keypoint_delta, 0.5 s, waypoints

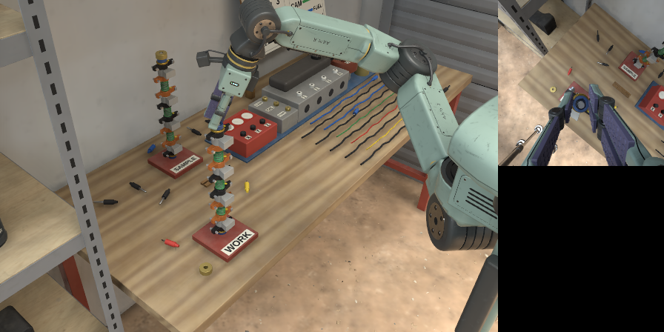R -71 589 944, -38 92 7, 2 -7 100, 24. Base. Camera 1674, 0 61 79, 100 0 0

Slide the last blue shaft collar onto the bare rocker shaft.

R501499499499502479500498523 B500500500
